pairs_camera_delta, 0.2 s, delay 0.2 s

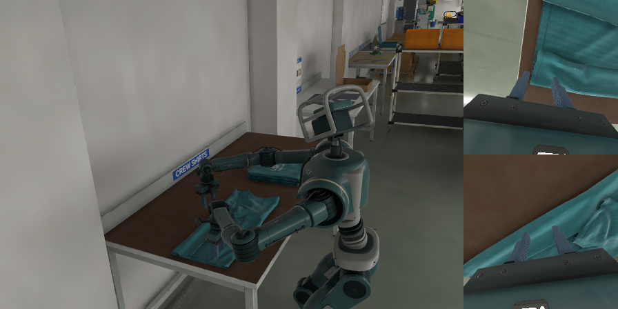R -113 240 1946, 4 88 47, 70 -36 61, 46. L -52 394 1618, 1 89 46, 44 -42 79, 45. Base. Camera 1829, -5 -93 -37

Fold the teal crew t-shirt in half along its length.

R: position x=+0 y=+0 z=+0 rotation rx=-0.1 ry=+0.0 rz=+0.0 | L: position x=+2 y=-3 z=+9 rotation rx=+0.1 ry=+0.7 rz=+0.3 | base forward=+0 left=+3 turn_left=+0.5
